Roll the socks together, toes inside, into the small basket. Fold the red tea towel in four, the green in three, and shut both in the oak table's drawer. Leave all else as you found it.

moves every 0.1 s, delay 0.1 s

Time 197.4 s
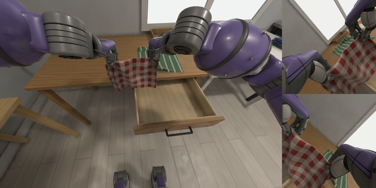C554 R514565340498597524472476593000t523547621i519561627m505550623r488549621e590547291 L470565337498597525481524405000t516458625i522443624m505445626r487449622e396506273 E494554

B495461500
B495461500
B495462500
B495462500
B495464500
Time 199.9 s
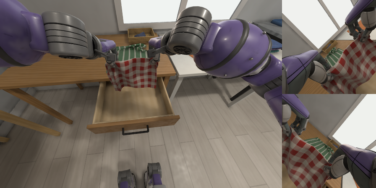C554 R514565340498597524472476593000t523547621i519561627m505550623r488549621e592547290 L470565337497597525481524405000t516458625i522443624m505445626r487449622e398506273 E494554

hold
hold
hold
hold
hold
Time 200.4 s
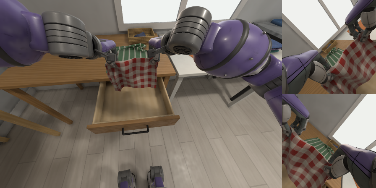C554 R514565340498597524472476593000t523547621i519561627m505550623r488549621e592547290 L470565337497597525481524405000t516458625i522443624m505445626r487449622e398506273 E494554

hold
R499507494499500500500 L499507494499500500500
R498514487497500500500 L498514487497500500500
R497520482496499499500 L497520481495499499500
R496524479495499499500 L496524478495499499500
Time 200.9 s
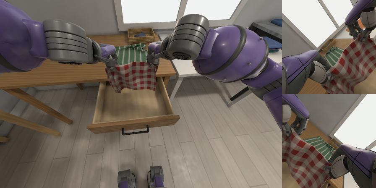C554 R513569337498598521472479594000t523547621i519561627m505550623r488549621e593548290 L469569333498598522482521404000t516458625i522443624m505445626r487449622e397507272 E494554

R496526477494500499500 L496526477495500499500
R496526476494500499500 L496527476494500499500e495510497
R496526477495499500500 L496527476494499499500e497508498
R496526478495499500500 L497526477494499499500e495513498
R498525481495499499500 L497525480495500500500e496514499
